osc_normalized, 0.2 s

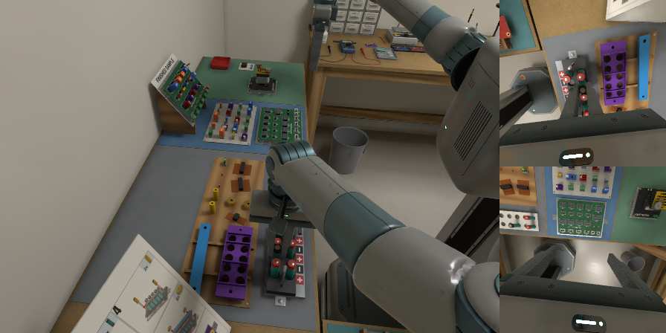R 493 -322 268, 0 0 -100, 0 -100 0, 128. L 530 297 73, 0 -1 -100, 100 6 0, 17. Base. Camera 539 695 669, 11 -74 -67, -98 -17 3

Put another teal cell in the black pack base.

[0.000, 0.000, 0.000, 0.000, 0.000, 0.000, -1.00, -0.001, -0.001, -0.051, 0.000, 0.000, 0.000, 0.88, 0.000, 0.000, 0.000]
